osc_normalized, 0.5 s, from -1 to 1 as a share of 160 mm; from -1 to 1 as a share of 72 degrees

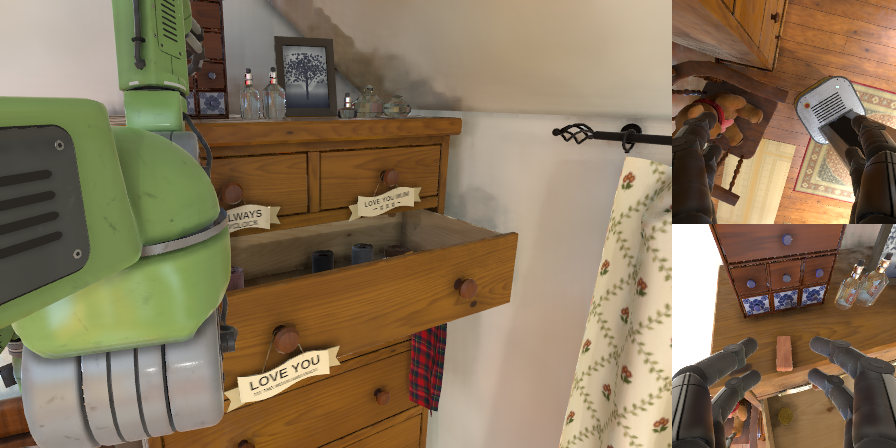R 563 102 1669, 71 43 -56, 52 -85 1, 50, tips 19 -33 147, 18 33 146, -18 33 147, -18 -33 147. L 335 211 1087, 10 -6 -99, -56 -83 -1, 126, tips 18 74 147, 18 -74 147, -18 -74 147, -18 74 147. Camera -129 -388 1608, 93 25 -28, 26 -96 1

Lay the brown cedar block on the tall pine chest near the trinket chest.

done
